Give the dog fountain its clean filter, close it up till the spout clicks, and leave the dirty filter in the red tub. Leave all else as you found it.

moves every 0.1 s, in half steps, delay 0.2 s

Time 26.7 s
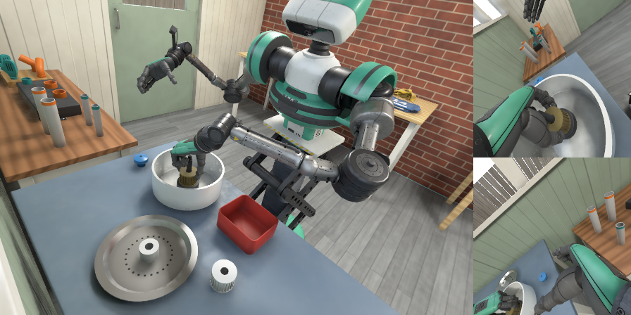C534 R441584467528538412405523480096t515488623i521606624m504606625r487607622l472604602e512607551 L481621397500600500583500445046t515488625i524428626m506425626r490460562l479461556e579577358

L502444498e494474493
L500436500
L500436500r499499498l500499498
L500436500
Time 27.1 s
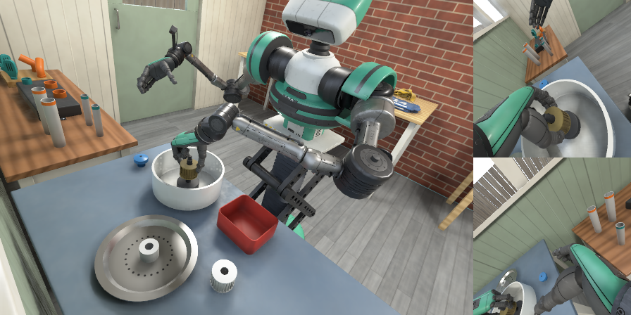C534 R441584467528538412405523480096t515488623i521606624m504606625r487607622l472604602e512607551 L481613397500600500583500445045t515488624i524428626m507426626r490459558l479460553e579573356

L502438500
L509446494500498500500t502485498r500498499l500499499
L519458485500494500500
L542478466500486498500
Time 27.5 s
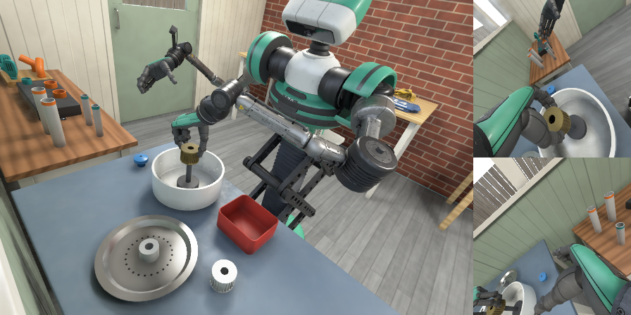C534 R441584467528538412405523480096t515488623i521606624m504606625r487607622l472604602e512607551 L481599397500600500583500445045t515488624i524428626m507426626r490459556l478459551e577568356

L561494452500482500500
L573506443502480500500e591496478
L580512437502478500500e600494482
L580516437500478500500e604494489
